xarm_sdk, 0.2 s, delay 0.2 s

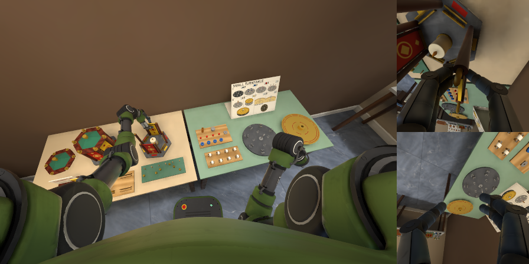R 315 -452 1160, 30 -30 -91, 70 71 0, 61, tips 0 -40 145, 12 38 147, -12 38 147. L 665 315 954, -12 -33 -94, 99 -1 -12, 1, tips 0 11 145, 12 -8 146, -12 -8 147. Base. Head -3 60. Camera 101 -3 1823, 50 -3 -87, -5 -100 0
right.set_servo_cartesian([315.0, -452.4, 1159.6, -180.0, 25.1, 135.4])
right.set_gripper_position(412)
right.move_thumb(0.0, -39.8, 145.3)
right.move_index(11.5, 38.4, 146.6)
right.move_middle(-11.5, 38.4, 146.6)
left.set_servo_cartesian([665.3, 315.3, 954.3, -172.5, 18.9, 92.0])
left.set_gripper_position(8)
left.move_thumb(0.0, 10.5, 144.8)
left.move_index(11.5, -7.7, 146.5)
left.move_middle(-11.5, -7.7, 146.6)
base.move(0.0, 0.0, 0.0)
head.move(-3.1, 60.1)

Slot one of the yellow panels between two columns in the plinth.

right.set_servo_cartesian([314.4, -452.4, 1159.8, -180.0, 25.1, 135.4])
right.set_gripper_position(414)
right.move_thumb(0.0, -40.3, 145.3)
right.move_index(11.5, 38.8, 146.6)
right.move_middle(-11.5, 38.8, 146.6)
left.set_servo_cartesian([665.5, 315.0, 946.9, -172.6, 18.9, 92.0])
left.set_gripper_position(0)
left.move_thumb(0.0, 11.5, 144.8)
left.move_index(11.5, -6.7, 146.5)
left.move_middle(-11.5, -6.7, 146.6)
base.move(-0.1, 0.1, 0.0)
